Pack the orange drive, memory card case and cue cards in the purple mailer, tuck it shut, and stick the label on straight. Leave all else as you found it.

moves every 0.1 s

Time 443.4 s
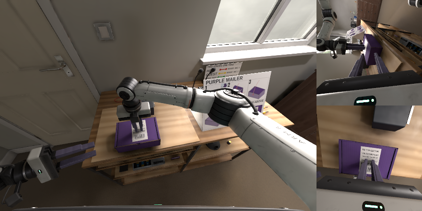C547 R476621320499600502598500518015e548554299 L432615294583529548487593465040e374562194 E500547

R505498472
R504506478
R502510493
R500508500
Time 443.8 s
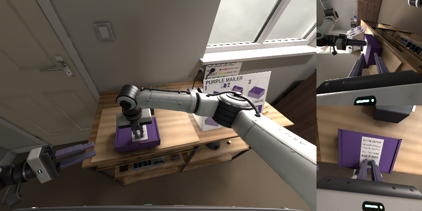C547 R477623313499600503598500519015e551557299 L432615294583529548487593465040e374562194 E500547

R500502500
R500494500
R501485501500500500535
R505477502503497501500
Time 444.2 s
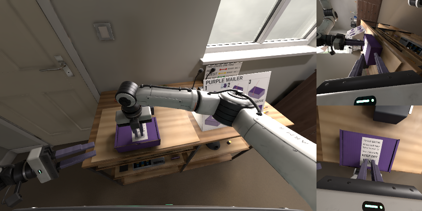C547 R477618313499600503598500520015e552555299 L432615294583529548487593465040e374562194 E500547

R511475505506494502500
R521476510509490503500
R529476513512487504500e544485503
R534477515513486505500e552487499
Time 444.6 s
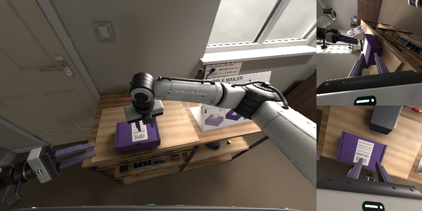C547 R485609316493599516594501533050e565550301 L432615294583529548488593465040e374562194 E500547

R534479516514486505500e554491494
R529483514512488505500e548493491
R523486510509490504500
R513492505505494501500
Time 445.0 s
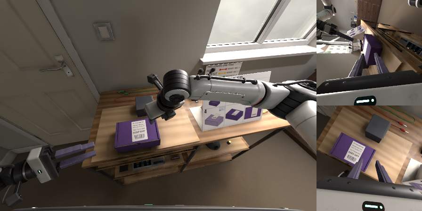C547 R499600322480593532586501551050e585547298 L432615294583529548487593465040e374562194 E500547

hold
hold
hold
hold
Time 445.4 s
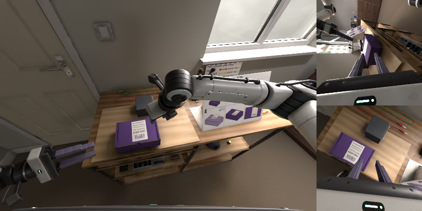C547 R499600322481593532586500552050e587546297 L432615294583529548487593465040e374562194 E500547

hold
hold
hold
hold
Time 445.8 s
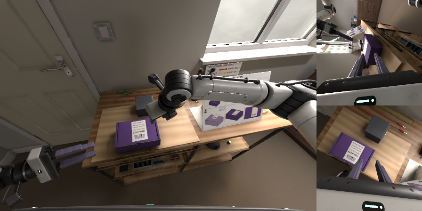C547 R499600322481593532586500552050e586546297 L432615294583529548487593465040e374562194 E500547

hold
hold
hold
hold
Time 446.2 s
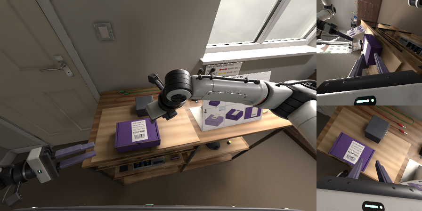C547 R499600322481593532586500552050e586546297 L432615294583529548487593465040e374562194 E500547

done
